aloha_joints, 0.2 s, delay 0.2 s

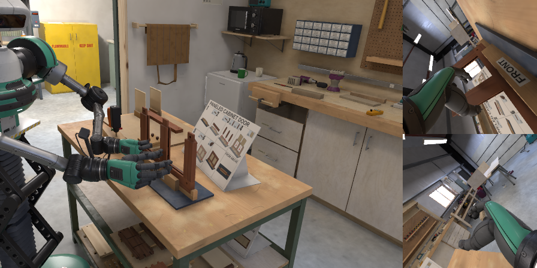R joints 95 55 -125 87 -49 -39 -123, 675 -264 298, 71 71 0, 71 -71 5, 71, tips 15 4 125, 24 90 125, 6 89 125, -10 40 66, -21 39 60. L joints 48 30 -86 95 -41 -77 13, 557 121 152, 70 71 -2, -71 70 3, 68, tips 15 -5 125, 24 -89 126, 6 -88 126, -10 -40 66, -22 -39 60. Torso joints 378. Base. Camera 874 -1052 700, -10 93 -37, 99 13 6
[0.833, 0.523, -1.501, 1.664, -0.714, -1.344, 0.229, 0.71, 0.015, -0.005, 0.125, 0.024, -0.089, 0.126, 0.006, -0.088, 0.126, -0.010, -0.040, 0.066, -0.022, -0.039, 0.060, 1.654, 0.952, -2.174, 1.514, -0.851, -0.685, -2.143, 0.74, 0.015, 0.004, 0.125, 0.024, 0.090, 0.125, 0.006, 0.089, 0.125, -0.010, 0.040, 0.066, -0.021, 0.039, 0.060, 0.378, 0.000, 0.000, 0.000]

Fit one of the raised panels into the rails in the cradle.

[0.901, 0.496, -1.353, 1.833, -0.545, -1.491, 0.112, 0.39, 0.015, -0.021, 0.125, 0.024, -0.075, 0.126, 0.006, -0.072, 0.126, -0.010, -0.040, 0.065, -0.020, -0.039, 0.060, 1.656, 0.952, -2.174, 1.516, -0.848, -0.684, -2.146, 0.73, 0.015, 0.004, 0.125, 0.024, 0.089, 0.125, 0.006, 0.089, 0.125, -0.010, 0.040, 0.066, -0.021, 0.039, 0.060, 0.377, 0.000, 0.000, 0.000]
